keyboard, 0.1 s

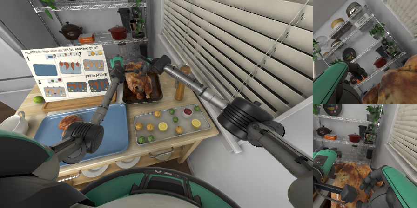R -84 382 552, -51 83 20, 6 -20 98, 22, tips 15 28 125, 23 65 125, 6 65 126, -10 40 66, -21 39 59. L -238 421 682, -17 73 66, 17 69 -71, 75, tips 18 0 124, 24 -90 125, 7 -90 125, -10 -40 66, -21 -39 60. Base. Head 9 50. Camera 572, 0 77 63, 100 0 0

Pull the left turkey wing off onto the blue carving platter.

R> d1 s1 L> r1 x4 thumb -2 -2 1
